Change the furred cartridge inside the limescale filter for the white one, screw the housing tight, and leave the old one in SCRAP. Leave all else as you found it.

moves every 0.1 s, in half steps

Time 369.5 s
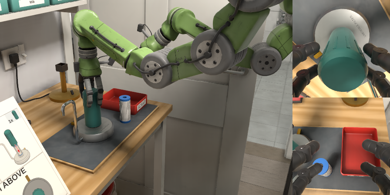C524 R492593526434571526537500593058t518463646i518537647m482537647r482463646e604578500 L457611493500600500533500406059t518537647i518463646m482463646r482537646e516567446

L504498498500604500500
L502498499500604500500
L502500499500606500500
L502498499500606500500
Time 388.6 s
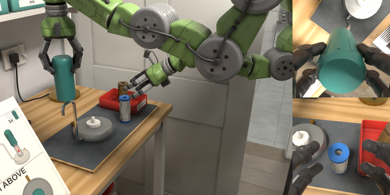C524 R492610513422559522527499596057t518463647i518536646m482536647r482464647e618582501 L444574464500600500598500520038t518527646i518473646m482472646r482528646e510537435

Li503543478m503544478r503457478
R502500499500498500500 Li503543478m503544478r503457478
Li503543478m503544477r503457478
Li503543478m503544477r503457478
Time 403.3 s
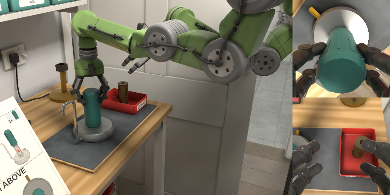C524 R492592528434571526538500593056t518464647i518536647m482536646r482463646e603578501 L457612493500600500597500522038t519527646i518473646m482472646r482528646e519549445

L503500496500538500500i505543478m505544478r505457478
R501498497 Li505543478m505544478r505457478
Li505543478m505544478r505457478
Li505543477m505544477r505457478
Lt499483495i503526491m503526491r503474491
Lt500498500i500503500m500503500r500497500
Lt500501500i500499500m500499500r500501500
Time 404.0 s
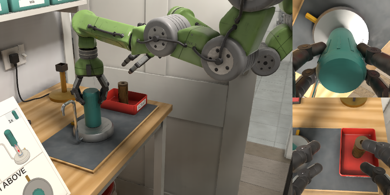C524 R492592528434571526538500593056t518464647i518536647m482536646r482463646e603578501 L457611493500600500599500512042t519528646i518471646m482470646r482529646e519545445

Lt500501500i500499500m500499500r500501500
L503502496t500502500i500499500m500499500r500501500
Lt500502500i500499500m500499500r500502500
Lt500507500i500493500m500494500r500507500
Lt500508500i500492500m500492500r500508500
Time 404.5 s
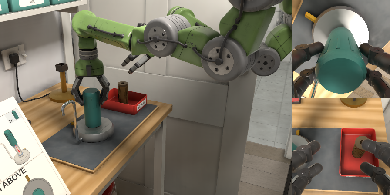C524 R491592527434571526538500593056t518464647i518536647m482536646r482463646e603578501 L458612492500600500599500513051t519533646i518467646m482467646r482533646e519545445

Lt500506500i500492500m500494500r500505500
Lt500502500i500497500m500498500
L502498499500480500500
Re498498501 L500498500500438500500i500501500e496534502
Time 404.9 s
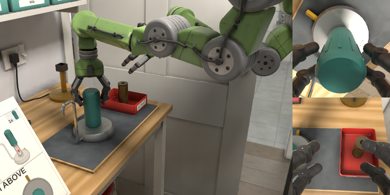C524 R491592527434571526538500593056t518464647i518536647m482536646r482463646e603578501 L458612492500600500597500525060t519537646i518462646m482463646r482537646e519546445

L500498500500406500500
L502498499500396500500
L502496499500396500500
L504500498498396501500
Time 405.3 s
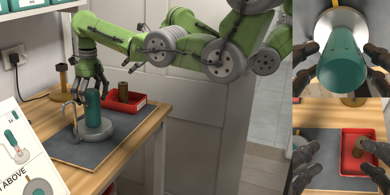C524 R491592527434571526538500593056t518464647i518536647m482536646r482463646e603578501 L457612492500600500551500586059t519537646i518462646m482463646r482537646e518552445

L504498498498396501500
L502498499501396502500
L502498499501396502500
L502498499500396500500
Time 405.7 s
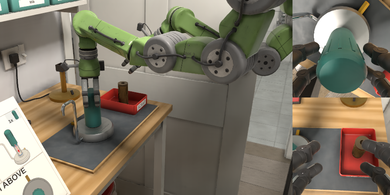C524 R492592527434571526538500593056t518464647i518536647m482536646r482463646e603578501 L458612492500600500475500597059t519537646i518462646m482463646r482537646e518556445

L502498499500396500500
L502498499500394500500
L502500499500394500500
L502498499500396500500
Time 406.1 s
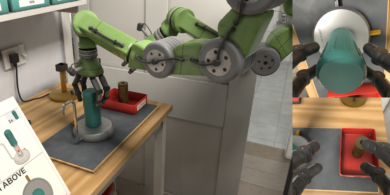C524 R491592527434571526538500593056t518464647i518536647m482536646r482463646e603578501 L458612492500600500413500550059t519537646i518462646m482463646r482537646e518560445

L501498497500396500500e496504502
L501498497500394500500
L504500498500396500500
L502498499500396500500
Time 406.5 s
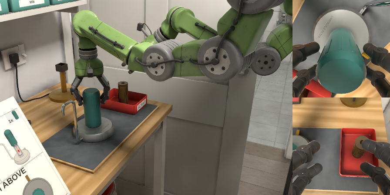C524 R491592527434571527538500593056t518464647i518536647m482536646r482463646e603578500 L458612492500600500404500473059t519537646i518462646m482463646r482537646e518562445

L502498499500396500500
L502498499500396500500
L502498499500396500500
L502498499500394500500
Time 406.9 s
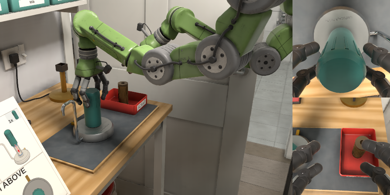C524 R491592527434571526538500593056t518464647i518536647m482536646r482463646e603578500 L457612492500600500452500413059t519537646i518462646m482463646r482537646e517565446

L504498498500394500500
L504498498500396500500
L502500499500396500500
L502498499500394500500
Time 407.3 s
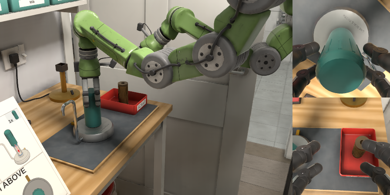C524 R492592527434571527538500593056t518464647i518536647m482536646r482463646e603578500 L457612492500600500528500404059t519537646i518462646m482463646r482537646e517567446

L502498499500396500500
L502498499500396500500
L501498497500396500500
L503498496500396500500
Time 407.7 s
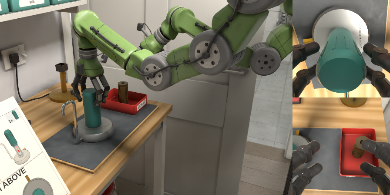C524 R491592527434571526538500593056t518464647i518536647m482536646r482463646e603578500 L458612492500600500588500453059t519537646i518462646m482463646r482537646e516569446

L502498499500396500500
L502498499500394500500
L502498499501414502500
L504498498501456502500
